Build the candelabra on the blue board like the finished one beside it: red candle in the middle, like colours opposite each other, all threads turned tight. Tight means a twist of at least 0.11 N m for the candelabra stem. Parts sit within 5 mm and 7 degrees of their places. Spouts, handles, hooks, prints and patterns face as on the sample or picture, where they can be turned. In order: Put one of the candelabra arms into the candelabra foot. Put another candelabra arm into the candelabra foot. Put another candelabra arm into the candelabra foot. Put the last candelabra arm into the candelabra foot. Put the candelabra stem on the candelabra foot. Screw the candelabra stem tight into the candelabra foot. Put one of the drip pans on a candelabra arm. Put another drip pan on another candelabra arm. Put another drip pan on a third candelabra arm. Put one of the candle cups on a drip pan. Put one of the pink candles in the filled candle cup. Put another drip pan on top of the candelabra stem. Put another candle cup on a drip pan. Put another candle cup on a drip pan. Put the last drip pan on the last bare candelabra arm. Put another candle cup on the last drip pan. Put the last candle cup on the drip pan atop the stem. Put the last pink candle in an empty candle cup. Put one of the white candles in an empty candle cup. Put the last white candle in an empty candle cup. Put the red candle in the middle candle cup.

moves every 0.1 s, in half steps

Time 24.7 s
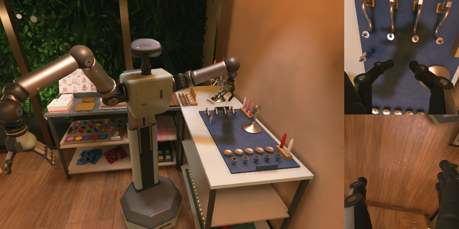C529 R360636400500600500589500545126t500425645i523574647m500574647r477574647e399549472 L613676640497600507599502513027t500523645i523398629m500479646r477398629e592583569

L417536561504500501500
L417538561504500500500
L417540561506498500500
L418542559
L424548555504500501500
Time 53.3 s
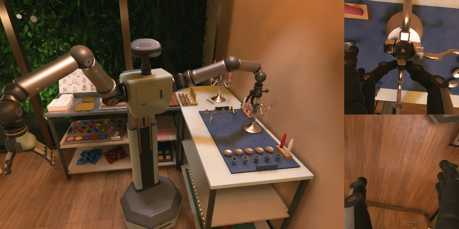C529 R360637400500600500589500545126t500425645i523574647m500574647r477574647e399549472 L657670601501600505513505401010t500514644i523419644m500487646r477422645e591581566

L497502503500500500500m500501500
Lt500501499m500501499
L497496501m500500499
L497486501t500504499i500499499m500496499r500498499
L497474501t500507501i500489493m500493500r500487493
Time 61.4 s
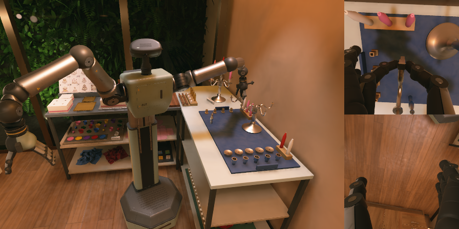C529 R360636400500600500589500545126t500425645i523574647m500574647r477574647e399549472 L651672645518598504506503400008t500514644i523422645m500488646r477415642e594586585

L507484475499536502500e491480501
L507482475499538502500e492482504
L505484474499538502500e492484504
L505484474499536502500e492484504
L507484475499538502500e492484505
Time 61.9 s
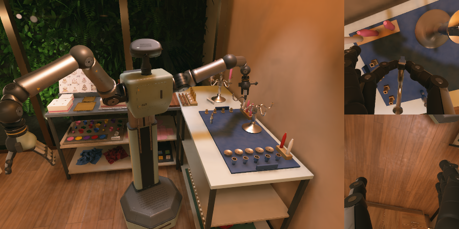C529 R360636400500600500589500545126t500425645i523574647m500574647r477574647e399549472 L653669637517598498470503405008t500514644i523422645m500488646r477415642e592581586

L507484475499538502500e491482507
L507486475499536502500e492488504
L507486475502536501500e494488504
L508484473502538501500e496490505
L508484473499538502500e496494505
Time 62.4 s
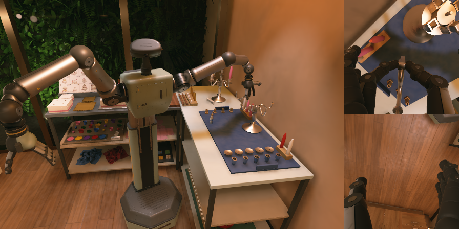C529 R360636400500600500589500545126t500425645i523574647m500574647r477574647e399549472 L656665629514599493438503421008t500514644i523422645m500488646r477415642e590578588

L507486475499536502500e493492506
L507486475502536501500e496494505
L508486473502538501500e499500502
L508486473502538501500e500498506
L508486473500536500500e498496506
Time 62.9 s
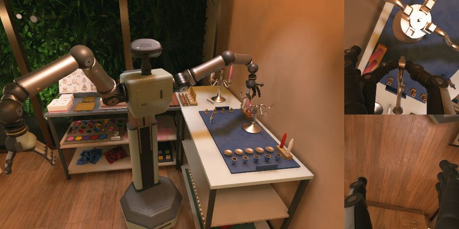C529 R360636400500600500589500545126t500425645i523574647m500574647r477574647e399549472 L659662622510599490415503448008t500514644i523422645m500488646r477415642e589577590

L508486473500536500500e499498504
L506488472502538501500e500498506
L507488469502538501500e499500502
L511486466502534501500
L511492466502524501500
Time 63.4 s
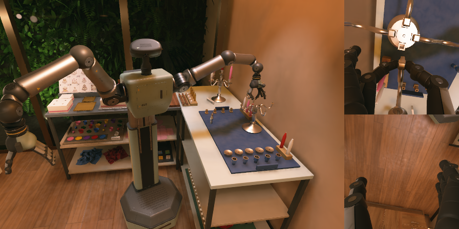C529 R360636400500600500589500545126t500425645i523574647m500574647r477574647e399549472 L662659613505599489402503480008t500514644i523422645m500488646r477415642e589577591

L507498469500516500500
L503498482
L500496496
hold
hold
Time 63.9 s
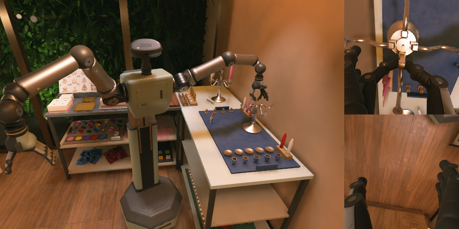C529 R360636400500600500589500545126t500425645i523574647m500574647r477574647e399549472 L663659609504599488401503487008t500514644i523422645m500488646r477415642e590578590

hold
hold
L498498499501500498500
L497500501501502496500
L496502500501502496500
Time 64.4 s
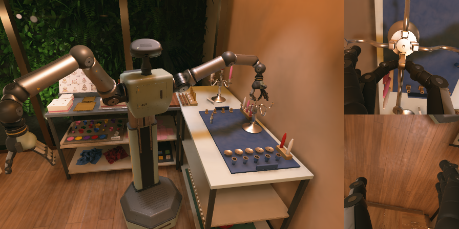C529 R360636400500600500589500545126t500425645i523574647m500574647r477574647e399549472 L664660609506599489401504488008t500514644i523422645m500488646r477415642e590578588

L496504500500500496500
L497506501
L497510501
L497512501
L497512503
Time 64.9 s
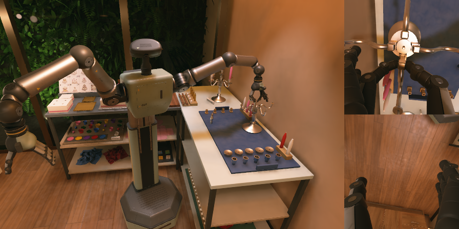C529 R360636400500600500589500545126t500425645i523574647m500574647r477574647e399549472 L664663608507599488401506488008t500514644i523422645m500488646r477415642e590578586

L497514501
L496518500
L495524502
L497528503
L499530502
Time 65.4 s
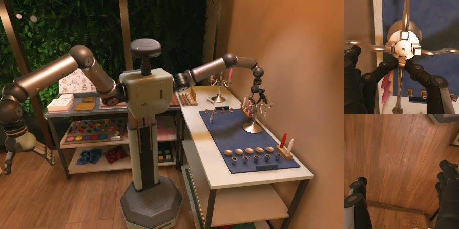C529 R360637400500600500589500545126t500425645i523574647m500574647r477574647e399549472 L663667608508599488401507488008t500514644i523422645m500488646r477415642e592581585

L499528502
L497520503
hold
hold
hold
L499506502t500481491m500531483
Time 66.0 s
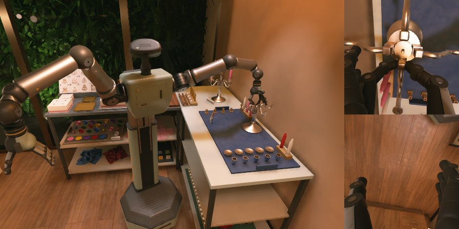C529 R360637400500600500589500545126t500425645i523574647m500574647r477574647e399549472 L663670608508599488401507488008t500514643i523422645m500488646r477415642e592582584

L499502502t500493498m500512496
Lt500501500m500500501
Lm500499500
Lt500500499
L497498501t500500499m500500499
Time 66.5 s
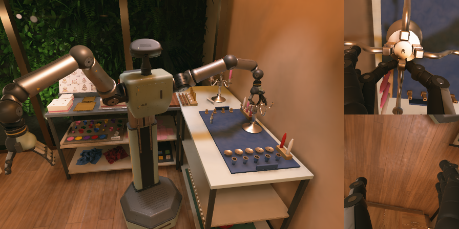C529 R360636400500600500589500545126t500425645i523574647m500574647r477574647e399549472 L663670608507599488401506488013t500516644i523422645m500486647r477415642e592582584

L497486501t500502499m500498499
L497474501t500507500i500492496m500493499r500494496
L497464501t500509501i500486493m500493500r500491494
L493460502t500505502i500486492m500496501r500487491
L477466504500498500500t500505501i500487491m500496501
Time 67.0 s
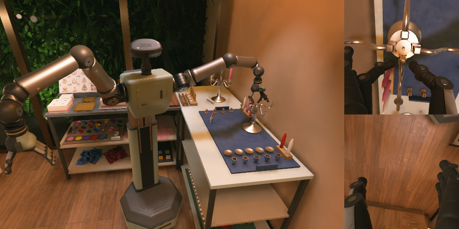C529 R360636400500600500589500545126t500425645i523574647m500574647r477574647e399549472 L663664609508599488401506488026t500523644i523411639m500480646r477407637e591579585

L459476508500494500500t500507501i500488491m500494501r500492494e485466467
L434482510502484501500t500505500m500494500r500495495e480460445
L414486513504474501500i500494496e476462431
L402490517503468503500r500496497
L398496517503466503500i500499499r500498498
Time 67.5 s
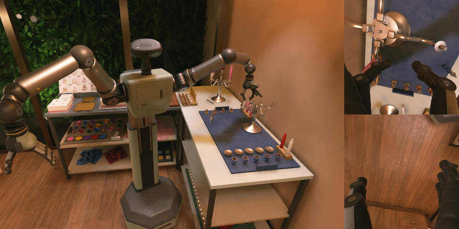C529 R360636400500600500589500545126t500425645i523574647m500574647r477574647e399549472 L645660612508599492405506470037t500529645i523398630m500473647r477401633e585569570

L399502518502464505500r500496496
L399506518502464505500i500498498r500498498
L400512516502464505500
L402516517502464505500e487496465
L402522517502464507500e491500473
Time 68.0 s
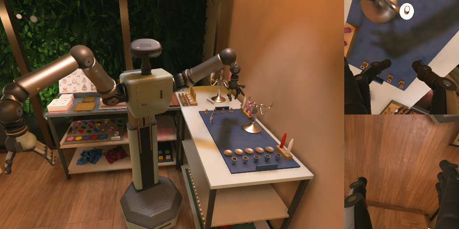C529 R360636400500600500589500545126t500425645i523574647m500574647r477574647e399549472 L618662617507600497420504440038t500529645i523400631m500473647r477398629e580567557

L406528516502466507500i500497497e497506480
L408536517502466507500
L413542517500466504500
L420556515500464506500
L429566514502464507500
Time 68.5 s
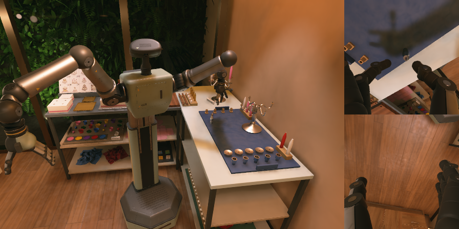C529 R360636400500600500589500545126t500425645i523574647m500574647r477574647e399549472 L593673621503600499444501417038t500529645i523400631m500473647r477397629e582571556

L445574511500468506500
L463574508500474504500
L481560506501484503500
L490542503
L497522501500498500500
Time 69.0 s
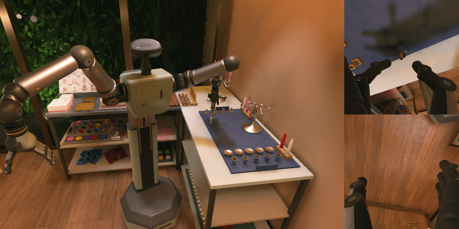C529 R360636400500600500589500545126t500425645i523574647m500574647r477574647e399549472 L584691623500600500462500407038t500529645i523400631m500473647r477397629e589579561

hold
hold
hold
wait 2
L499500504
hold
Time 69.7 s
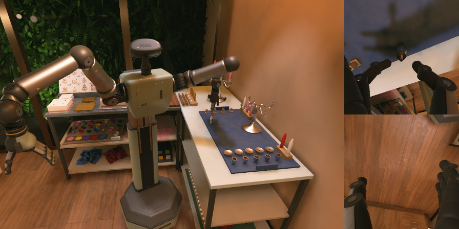C529 R360636400500600500589500545126t500425645i523574647m500574647r477574647e399549472 L584692623500600500463500407038t500529645i523400631m500473647r477397629e589579562

L499500502
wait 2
L499514504
L499530504
L499540504
L500542504
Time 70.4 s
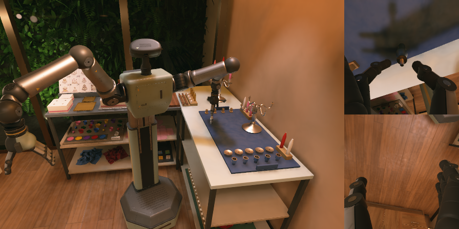C529 R360636400500600500589500545126t500425645i523574647m500574647r477574647e399549472 L584698623500600500462500407038t500529645i523400631m500473647r477397629e591582565

L498540506
L497534503
L499528502
L497526501t500499500i500498498m500502500
L497522501t500495500m500505500
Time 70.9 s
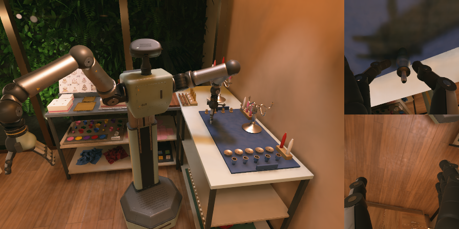C529 R360636400500600500589500545126t500425645i523574647m500574647r477574647e399549472 L584707623500600500463500407038t500529645i523400631m500473647r477397629e594587569

L499518502t500492500m500508500
L499510502t500489500m500510500e500498504
Lt500499499m500503499
Lt500496498i500499499m500507497r500503503
Lt500491496i500502502m500515493r500506505
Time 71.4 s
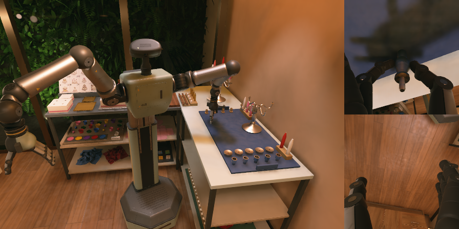C529 R360636400500600500589500545126t500425645i523574647m500574647r477574647e399549472 L584710623500600500463500407025t500523645i523401632m500480646r477398629e594588570

Lt500487495i500505504m500519492r500506505
Li500506505r500506505
Lt500486496i500506505m500519493r500506505
Li500505504r500507505
L499496502r500506505
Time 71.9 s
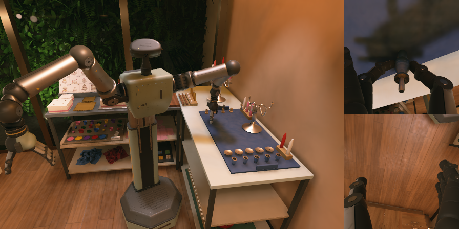C529 R360636400500600500589500545126t500425645i523574647m500574647r477574647e399549472 L584710623500600500463500407022t500522644i523408638m500482646r477407637e594588570

L499480502i500503502m500520492
L499462502r500503502
L502446501500496500500
L507430498500488500500
L517420494500478500500
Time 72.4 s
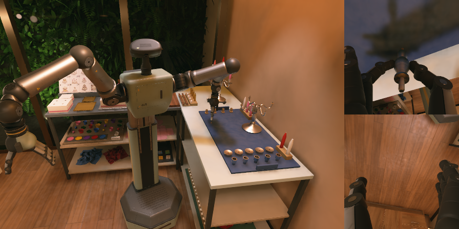C529 R360636400500600500589500545126t500425645i523574647m500574647r477574647e399549472 L585699623500600500466500406022t500521644i523413641m500481646r477414642e591582565

L529414492500468500500
L542416490498464499500e465448468
L554420488498464499500e465450474
L559430486499464502500e467458479
L566436484499464502500
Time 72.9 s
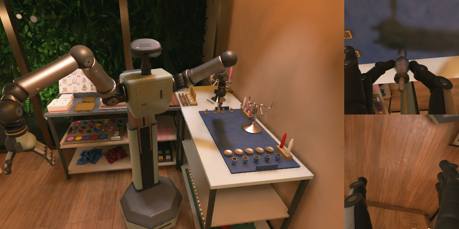C529 R360636400500600500589500545126t500425645i523574647m500574647r477574647e399549472 L598677619500600500498500400022t500521644i523413642m500481646r477414642e582569556

L571442482500464500500
L575446481500462500500
L577452482500462500500
L580456481500464500500
L580460479500464500500
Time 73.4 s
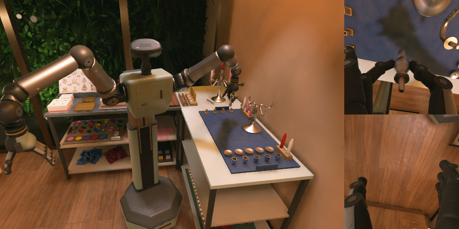C529 R360636400500600500589500545126t500425645i523574647m500574647r477574647e399549472 L619663613499600500532500405022t500521644i523413642m500481646r477414642e577562558

L583462478501462498500
L585468478501462498500e497484544
L587470479498462499500e502488552
L586472476498464499500e510500553
L586478476500464500500e515510552
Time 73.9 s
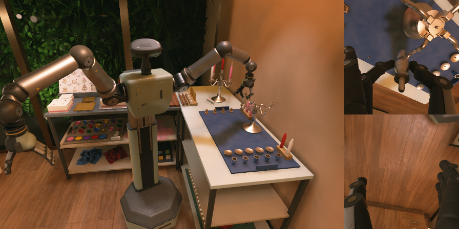C529 R360636400500600500589500545126t500425645i523574647m500574647r477574647e399549472 L643654606500600500563500423022t500521644i523413642m500481646r477414642e577559570

L586484476501466498500e521518553
L581486477501472498500
L562494483501484498500
L542502490501492498500
L518502496
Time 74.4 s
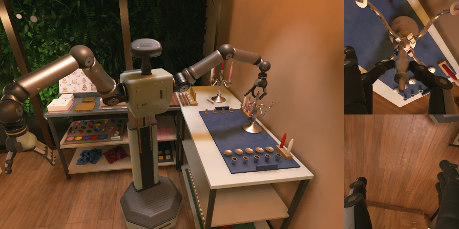C529 R361636400500600500589500545126t500425645i523574647m500574647r477574647e399549472 L662652601500600500579500438022t500521644i523413642m500481646r477414642e583566582

hold
L496496500
hold
hold
hold
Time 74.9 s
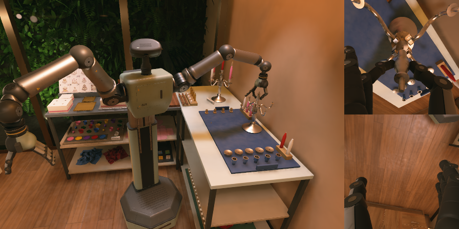C529 R360636400500600500589500545126t500425645i523574647m500574647r477574647e399549472 L663652601500600500579500438022t500521644i523413642m500481646r477414642e584566582

hold
L496498500
hold
hold
hold
L502498505
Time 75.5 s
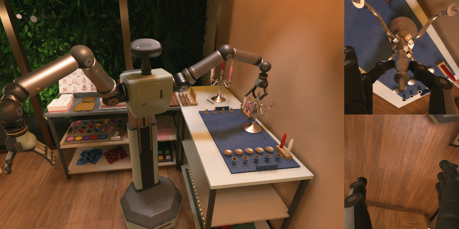C529 R360636400500600500589500545126t500425645i523574647m500574647r477574647e399549472 L663652600500600500579500438022t500521644i523413642m500481646r477414642e584566582

L505500508499500502500
L505502508
L504504508
L499506504
L497508501
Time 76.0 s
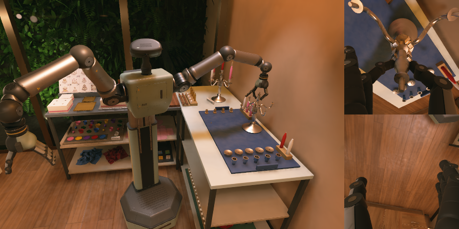C529 R360636400500600500589500545126t500425645i523574647m500574647r477574647e399549472 L664654602499600500579500438022t500521644i523413642m500481646r477414642e585569584

L496508500
L496510500
L497514501
L497516503
L497510503
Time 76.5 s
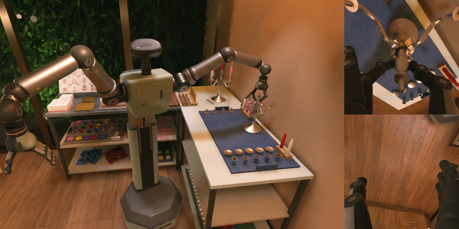C529 R360636400500600500589500545126t500425645i523574647m500574647r477574647e399549472 L664658602499600500579500438022t500521644i523413642m500481646r477414642e586570583

L497502501
hold
hold
L497498501500544500500
L497498501498588499500
L497498501498604499500
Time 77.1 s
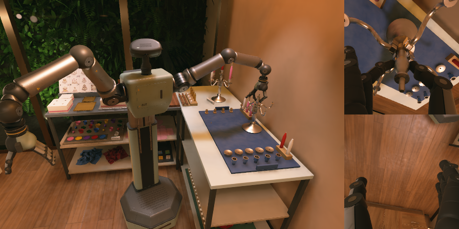C529 R360636400500600500589500545126t500425645i523574647m500574647r477574647e399549472 L664658602500600500554500416022t500522644i523413642m500482646r477414642e588573583

L499498502498604499500
L499498502498604499500
L497498501498604499500e511520500
L497498501498604499500e504510500
L497498501498606499500e502504501
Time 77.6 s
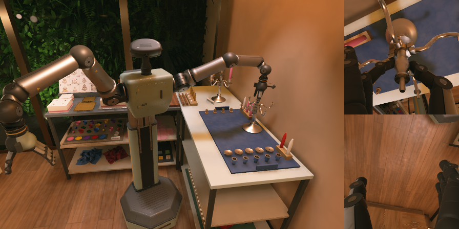C529 R360636400500600500589500545126t500425645i523574647m500574647r477574647e399549472 L664659602499600500459500409022t500522644i523413642m500482646r477414642e591578582

L499498502500606500500e502502501
L499498502500604500500e502502501
L497498501498604499500e502502501
L497498501498604499500e503502499
L497498501500604500500e506506500
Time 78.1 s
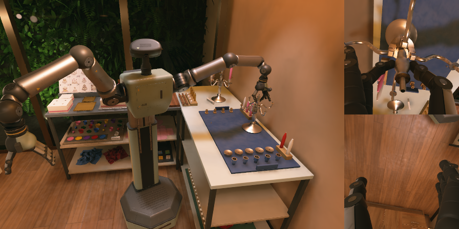C529 R360636400500600500589500545126t500425645i523574647m500574647r477574647e399549472 L664659602500600500401500485022t500522645i523413642m500482646r477414642e591578581

L497498501500606500500e506508500
L499496502498604499500
L499496502498598499500
L499498502500560500500
L499498502500520500500
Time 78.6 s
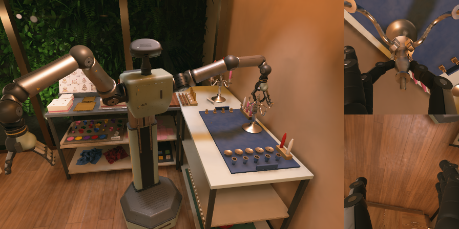C529 R360636400500600500589500545126t500425645i523574647m500574647r477574647e399549472 L664659601500600500424500565022t500522645i523413642m500482646r477414642e593583581

Lt500486494m500518493r500497498
L499496502500500500500
hold
L499498502t500489496m500514495r500498499
L499496502500500500500t500496499i500499500m500505499r500499500
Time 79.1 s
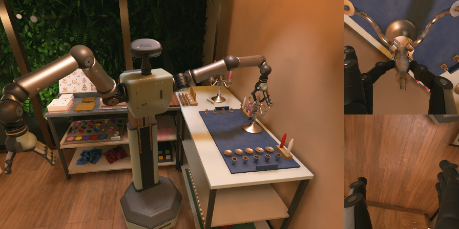C529 R360636400500600500589500545126t500425645i523574647m500574647r477574647e399549472 L664659601500600500426500567023t500522644i523413642m500482646r477413642e593583581

L499496502501502498500t500501500m500499500r500501500
hold
L497498501500492500500m500499500
L497498501500456500500t500501500i500502501m500499500r500497498e494484504
L499498504500416500500t500503500i500501501m500497500r500494497
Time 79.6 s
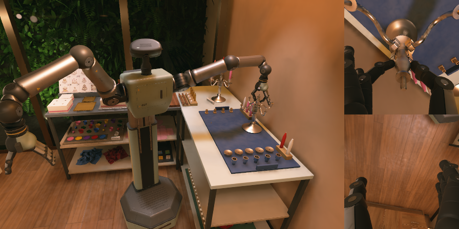C529 R360636400500600500589500545126t500425645i523574647m500574647r477574647e399549472 L665659602500600501417500556027t500524645i523413641m500480646r477419645e592581581

L496498500500398500500
L496498500500396500500
L496498500502394501500t500501500i500492494m500498500r500491494
L497498501502396501500i500493495m500498500r500488491
L497498501501396498500i500488491r500489492e484470503
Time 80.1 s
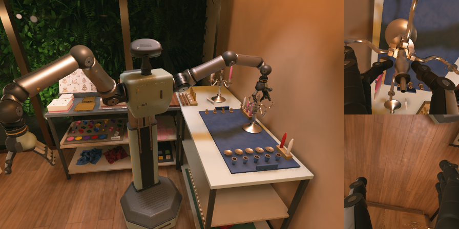C529 R360636400500600500589500545126t500425645i523574647m500574647r477574647e399549472 L665659602499600500408499462033t500527645i523411640m500477646r477407638e589575582

L495498502501396498500r500492494
L495498502502394501500i500493494r500493494
L496498500502396501500i500496496m500499500r500496497
L497500501502396501500i500496496r500496496
L497498501502396501500i500494494
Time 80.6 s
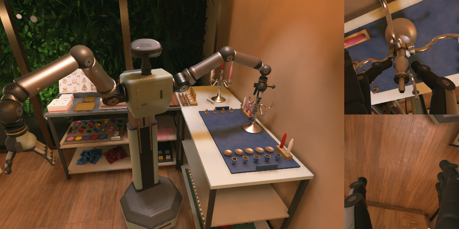C529 R360636400500600500589500545126t500425645i523574647m500574647r477574647e399549472 L664659602499600500481500402034t500527645i523404635m500475646r477400632e585569585

L496498500501394498500r500497497
L496498500503396499500
L496498499502396501500
L498498499502396501500
L497498501502398501500e492492521
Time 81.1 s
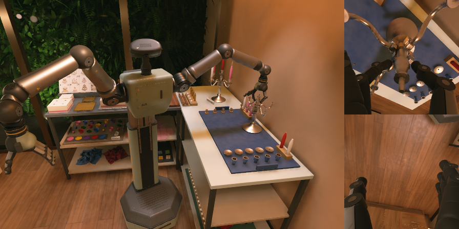C529 R360636400500600500589500545126t500425645i523574647m500574647r477574647e399549472 L664659602500600500573500432034t500527645i523402634m500475646r477398629e583566588

L497498501503396499500
L497498501503396499500
L497498501502396501500
L498498499502396501500
L498500499502396501500
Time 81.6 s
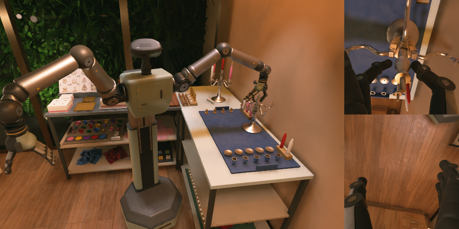C529 R360636400500600500589500545126t500425645i523574647m500574647r477574647e399549472 L664659602500600500597500524034t500527645i523402634m500475646r477398629e582565593

L498498499502394501500
L497498501502396501500
L497498501502396501500e501504503
L497498501503394499500t500498500m500501500
L497496501503394499500t500495500m500504500e501500496
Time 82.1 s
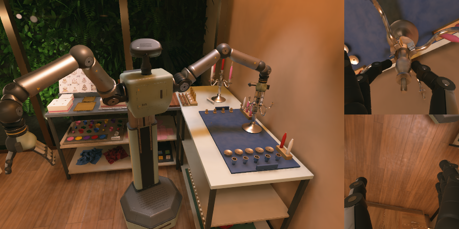C529 R360636400500600500589500545126t500425645i523574647m500574647r477574647e399549472 L664659602500600500532500595034t500527645i523402634m500475646r477398629e582567596

L500498500500402500500t500492500m500508500
L497498501500440500500t500501500m500510500e501502496
L497498501500480500500t500497499i500496496m500503499r500501501
Lt500492497i500498498m500508496r500505504
L496498499500508500500t500486495i500501501m500515493r500506505
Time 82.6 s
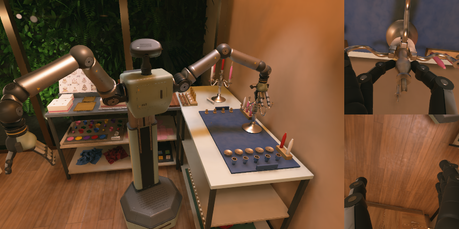C529 R360636400500600500589500545126t500425645i523574647m500574647r477574647e399549472 L664659602500600500484500599024t500524645i523403634m500482645r477399630e582567596

L496496500498546499500t500486495i500504503m500516493r500506505
L496496500498584499500t500484495i500505503m500517494r500506505
L496496500498602499500i500505503m500517493r500506505
L496494500498606499500i500506504r500507505
L497496501498606499500i500507504r500507504
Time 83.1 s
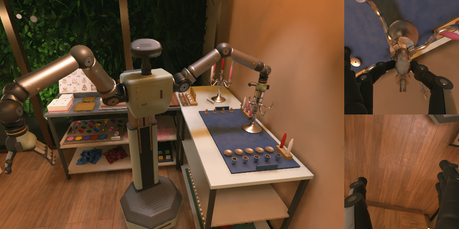C529 R360636400500600500589500545126t500425645i523574647m500574647r477574647e399549472 L664659602500600500555500584022t500522644i523410639m500483645r477408638e582565592

L497496501498604499500i500507504r500507504
L497494501498602499500i500506503m500518493r500507504
L497496501498602499500i500505503r500507504
L497494501499606497500i500505502r500506503
L497494501498604499500
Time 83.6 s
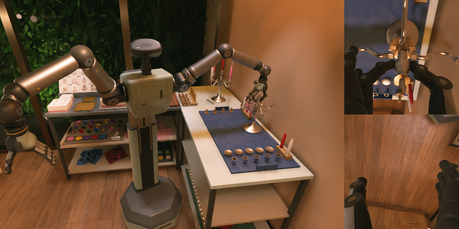C529 R360636400500600500589500545126t500425645i523574647m500574647r477574647e399549472 L664659602500600500600500499022t500522644i523419644m500482646r477419644e583565587

L497494501498604499500
L497494501498604499500i500501501m500519492r500503501
L497494501498604499500
L497494501498602499500
L497494501498604499500e511514493
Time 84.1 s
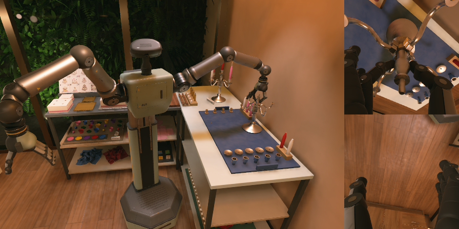C529 R360636400500600500589500545126t500425645i523574647m500574647r477574647e399549472 L664659602500600500554501416022t500521645i523422645m500482646r477423645e586570583

L497494501498604499500
L497494501498604499500
L497494501498606499500
L497494501498604499500
L497492501498602499500e510520502
